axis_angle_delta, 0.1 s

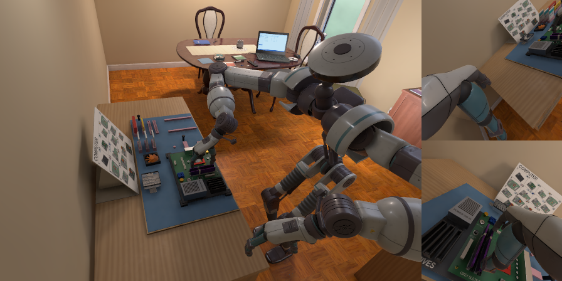R 600 -137 92, 0 0 -100, 100 0 0, 56, tips 21 6 154, 22 111 155, 9 54 92. L 557 415 237, 0 1 -100, -94 34 1, 119, tips 22 14 152, 30 -130 154, 6 -130 154. Base. Camera 918 674 949, -31 -72 -63, -94 33 9

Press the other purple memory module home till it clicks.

right position: 0.0 0.0 0.2; rotation: -0.89 0.38 -0.26 0.5; gripper: 1.6; thumb: 0.1 2.9 -0.2; index: 0.2 -2.9 -0.1; middle: 0.0 0.0 -0.3
left position: 0.1 0.0 0.0; rotation: 0.29 0.39 0.87 0.1
base: 0.0 0.0 0.0
